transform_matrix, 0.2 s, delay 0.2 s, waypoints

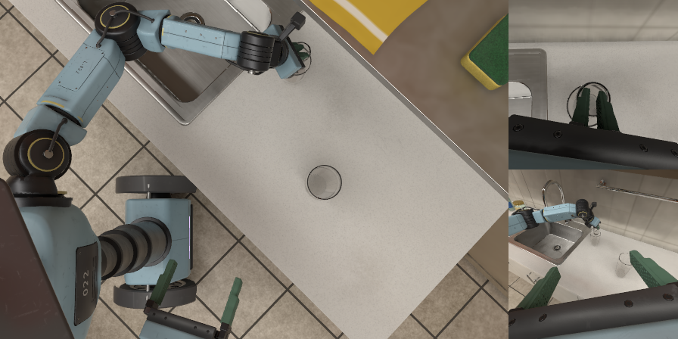R 343 26 414, 31 85 -42, 94 -22 25, 110. L 547 515 141, 54 29 -79, 46 -89 0, 12. Camera 429 147 1112, 0 8 -100, 100 -1 0
right matrix: -0.122 0.943 0.308 0.343 0.473 -0.218 0.853 0.026 0.872 0.250 -0.420 0.414; gripper: 0.110
left matrix: 0.702 0.465 0.540 0.547 0.366 -0.886 0.286 0.515 0.611 -0.003 -0.791 0.141; gripper: 0.012

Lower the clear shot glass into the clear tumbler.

right matrix: -0.122 0.943 0.309 0.343 0.473 -0.218 0.853 0.026 0.872 0.250 -0.420 0.414
left matrix: 0.703 0.459 0.544 0.547 0.361 -0.888 0.283 0.515 0.613 -0.003 -0.790 0.086; gripper: 0.016
